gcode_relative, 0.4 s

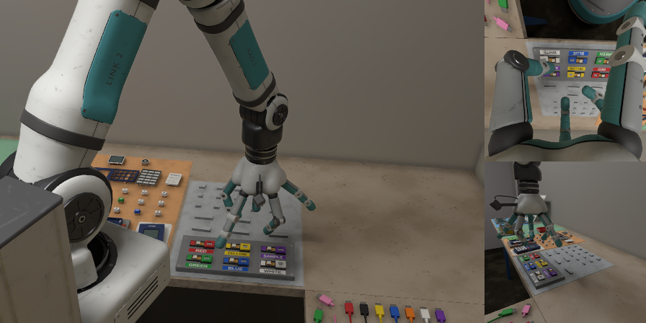R 465 -116 134, 0 0 -100, 50 87 0, 62, tips 0 -39 141, 108 -35 134, 23 31 141, -23 32 141, -113 -36 129. Base. Camera -356 -451 822, 77 35 -53, 44 -90 4

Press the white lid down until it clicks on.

M2
